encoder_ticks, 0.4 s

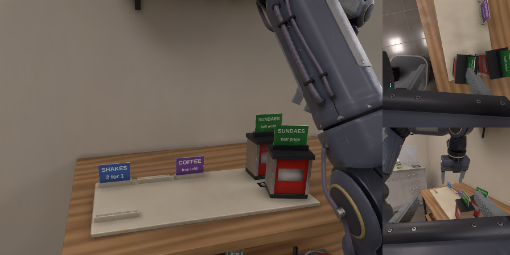R joints 10 1 0 131 75 72 41, 347 -69 347, 22 97 -7, 97 -22 10, 110. L joints 5 26 43 91 -49 98 -47, 434 178 293, 1 35 -94, 100 -3 0, 80. Torso joints 525. Base. Camera -277 451 442, 96 -1 -28, -1 -100 1
2159,2062,2045,3534,2896,2863,2516,110,2106,2346,2535,3085,1492,3160,1512,80,525,0,0,2048

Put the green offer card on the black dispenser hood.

2159,2064,2045,3533,2897,2862,2516,110,2122,2283,2547,3161,1536,3141,1528,80,525,0,0,2048
